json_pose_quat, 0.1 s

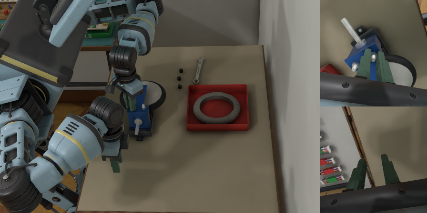R 358 -340 167, 0 0 -100, 1 100 0, 30. L 353 -35 124, 0 -1 -100, -72 69 0, 12. Base. Camera 679 -1379 1322, -12 74 -66, 99 9 -9
{"right": {"position": [0.358, -0.340, 0.167], "rotation": [0.002, -0.007, -1.000, 0.000], "gripper": 0.030}, "left": {"position": [0.353, -0.035, 0.124], "rotation": [0.004, 0.391, -0.920, 0.003], "gripper": 0.012}, "base": [0.000, 0.000, 0.000]}

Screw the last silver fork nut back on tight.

{"right": {"position": [0.359, -0.339, 0.167]}, "left": {"position": [0.355, -0.032, 0.124], "rotation": [0.000, 0.165, -0.986, 0.001], "gripper": 0.000}}
